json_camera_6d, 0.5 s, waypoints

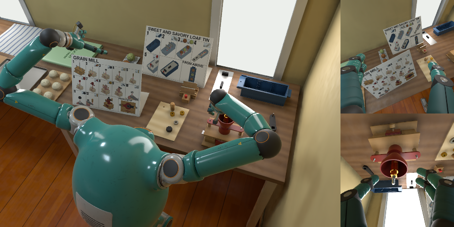R 248 2 1407, 24 27 93, -91 -28 31, 78, tips 0 -48 145, 12 48 147, -12 47 147. L -343 -315 1343, 48 -12 87, 72 62 -31, 126, tips 0 75 145, 12 -74 147, -12 -74 147. Base. Camera 1338, -4 -63 -77
{"right": {"position": [0.248, 0.002, 1.407], "rotation": [-0.342, 0.922, -0.181, -0.909, -0.275, 0.313], "gripper": 0.078, "thumb": [0.000, -0.048, 0.145], "index": [0.012, 0.048, 0.147], "middle": [-0.012, 0.047, 0.147]}, "left": {"position": [-0.343, -0.315, 1.343], "rotation": [0.500, -0.773, -0.390, 0.718, 0.622, -0.313], "gripper": 0.126, "thumb": [0.000, 0.075, 0.145], "index": [0.012, -0.074, 0.147], "middle": [-0.012, -0.074, 0.147]}, "base": [0.000, 0.000, 0.000]}

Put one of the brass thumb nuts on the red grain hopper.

{"right": {"position": [0.155, -0.009, 1.428], "rotation": [0.230, 0.875, -0.427, -0.955, 0.286, 0.073], "gripper": 0.048, "thumb": [0.000, -0.035, 0.146], "index": [0.012, 0.029, 0.147], "middle": [-0.012, 0.029, 0.147]}, "left": {"position": [-0.343, -0.315, 1.343], "rotation": [0.498, -0.774, -0.390, 0.718, 0.621, -0.314], "gripper": 0.126, "thumb": [0.000, 0.075, 0.145], "index": [0.012, -0.074, 0.147], "middle": [-0.012, -0.074, 0.147]}, "base": [0.000, 0.000, 0.000]}
